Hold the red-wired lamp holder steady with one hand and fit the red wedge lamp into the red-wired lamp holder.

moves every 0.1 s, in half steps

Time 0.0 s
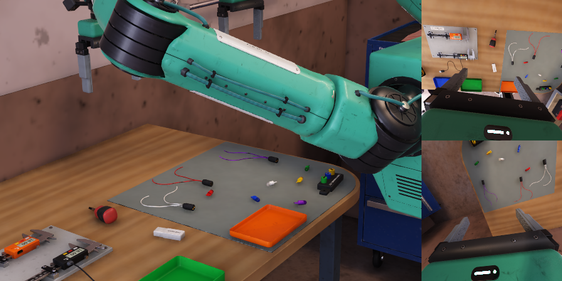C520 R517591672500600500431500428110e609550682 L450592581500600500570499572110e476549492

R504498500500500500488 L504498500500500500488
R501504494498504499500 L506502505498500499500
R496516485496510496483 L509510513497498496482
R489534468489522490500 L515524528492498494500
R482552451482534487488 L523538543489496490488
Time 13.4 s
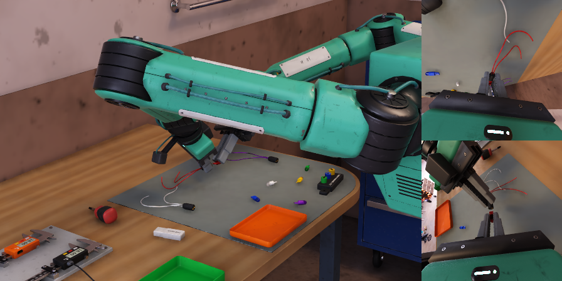C520 R501654637455564438442532575009e612593694 L494656632526580554441469575013e467570520

hold
hold
R499500497503500504500
R497500496504500504500
R496500494
R497498496
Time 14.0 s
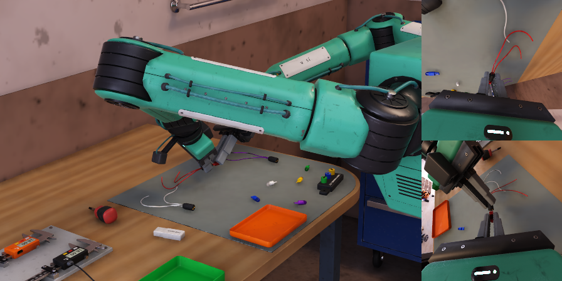C520 R500654636454564439441529575009e612592694 L494656632526580554441469575013e467570520

R497498496
R497498496
R498498495
R496498494 L504498500
R496498494499500502500
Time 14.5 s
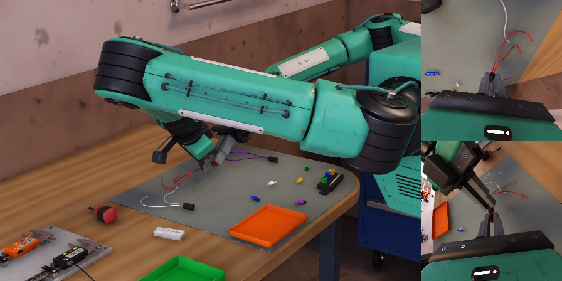C520 R499655636454564439441530575009e611593693 L494656632526580554441469575013e467570520

R495500493 L505498503
R495500493 L509500505503502499500
R494498490
hold
hold
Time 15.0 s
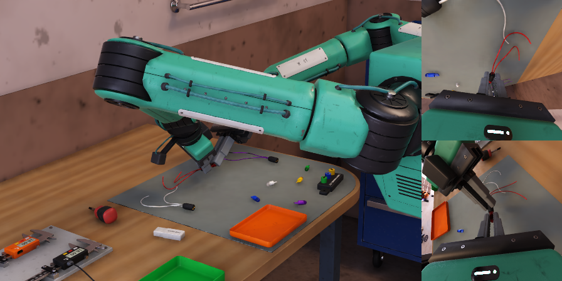C520 R498655636454565439441530575009e610593693 L494656632525580554441468575013e467570520

hold
R497496492506500510500
R497496492513500513500
R497496492 L512496504
R497496492497500501500
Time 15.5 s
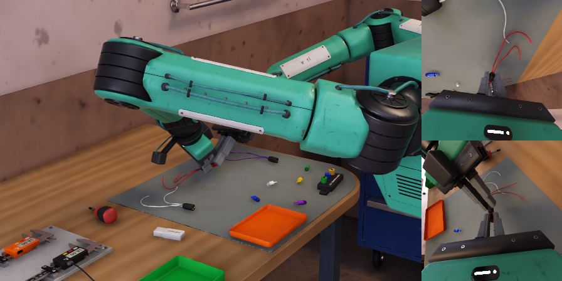C520 R498655635451566443440522577009e610590693 L494656632525580554441468575013e467570520

R496498494486500493500 L509498505
R496498494479500487500
R498500495481500488500
R498498495486500493500
R496498491494500499500
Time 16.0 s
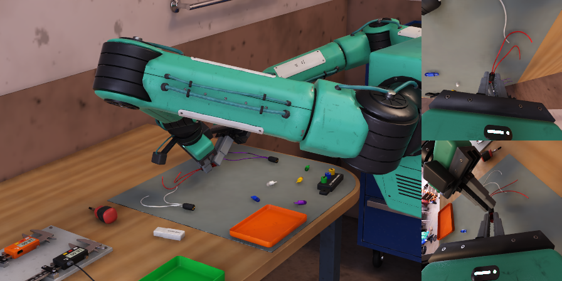C520 R498655635457562435443537573009e610596693 L494656632525580554441469575013e467570520

R494498490503502504500 L509498505
R491498487504502506500 L512498506504502497500
R488498485 L516498508
R488500485 L514500507
R488498485496500503500 L515498510502502496500
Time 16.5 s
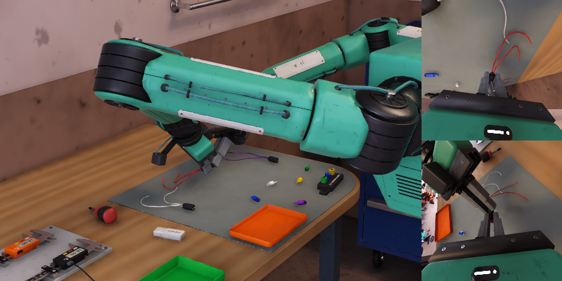C520 R497655635456563436442535574009e609595692 L494657632525580554441468575013e467570520

hold
L518496509
R495496488 L515496505504502497500
R499496493499500502500e493496496 L512494504503502499500e498512504
R502496496500500500500e493492496 L508494502502500501500e500504504
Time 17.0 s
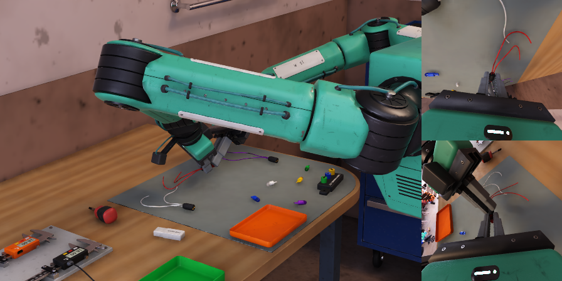C520 R497655635456562436442535574009e608595692 L494656633526580554441469575013e467571520

R505496498503500499500e496496498 L504494497e501500503
R504498500e498502499 L502496496499500502500e500502504
R504498502 Le500502504
hold
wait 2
R504498500501500498525
